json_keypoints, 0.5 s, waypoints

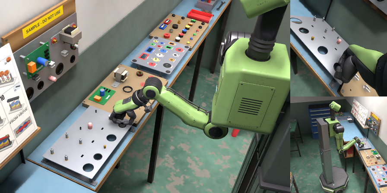R 446 -138 21, 0 0 -100, 100 6 0, 1, tips 18 35 105, 19 58 106, 6 43 74, -10 40 66. Base. Camera 240 863 1011, 10 -77 -63, -98 -19 8
{"arm": {"points": [446.3, -137.8, 141.0, 435.5, -138.2, 21.0, 456.7, -136.9, 21.0], "thumb": [17.7, 34.7, 105.1], "index": [18.5, 58.4, 106.3], "middle": [6.5, 43.3, 73.7], "ring": [-10.2, 40.1, 65.6]}, "base": [0.0, 0.0, 0.000]}

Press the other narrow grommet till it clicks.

{"arm": {"points": [445.6, -137.3, 133.9, 432.8, -137.9, 14.0, 457.8, -136.4, 13.9], "thumb": [17.9, 32.3, 106.1], "index": [18.1, 61.7, 107.8], "middle": [6.4, 43.2, 74.5], "ring": [-9.5, 40.2, 65.4]}}
